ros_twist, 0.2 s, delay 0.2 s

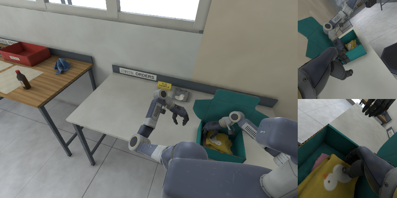R 511 65 55, -7 -6 -100, -1 100 -6, 19, tips 15 31 124, 21 64 125, 4 65 125, -12 62 121, -27 66 109. L 454 271 171, -3 -19 -98, -13 97 -18, 27, tips 15 -26 125, 21 -68 126, 4 -68 126, -12 -69 122, -28 -70 110. Base. Camera -215 272 923, 71 23 -66, 34 -94 4

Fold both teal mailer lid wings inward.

right_twist: {linear: {x: 0.003, y: -0.004, z: 0.003}, angular: {x: 0.09, y: -0.03, z: 0.00}}
right_gripper: {position: 0.028}
right_thumb: {thumb_x: 0.000, thumb_y: 0.000, thumb_z: 0.000}
right_index: {index_x: 0.000, index_y: 0.000, index_z: 0.000}
right_middle: {middle_x: 0.000, middle_y: 0.000, middle_z: 0.000}
right_ring: {ring_x: 0.000, ring_y: 0.000, ring_z: 0.000}
right_little: {little_x: 0.000, little_y: 0.000, little_z: 0.000}
left_twist: {linear: {x: 0.000, y: 0.000, z: 0.000}, angular: {x: 0.00, y: 0.00, z: 0.00}}
left_gripper: {position: 0.028}
left_thumb: {thumb_x: 0.000, thumb_y: 0.000, thumb_z: 0.000}
left_index: {index_x: 0.000, index_y: 0.000, index_z: 0.000}
left_middle: {middle_x: 0.000, middle_y: 0.000, middle_z: 0.000}
left_ring: {ring_x: 0.000, ring_y: 0.000, ring_z: 0.000}
left_little: {little_x: 0.000, little_y: 0.000, little_z: 0.000}
cmd_vel: {linear: {x: 0.000, y: 0.000}, angular: {z: 0.00}}
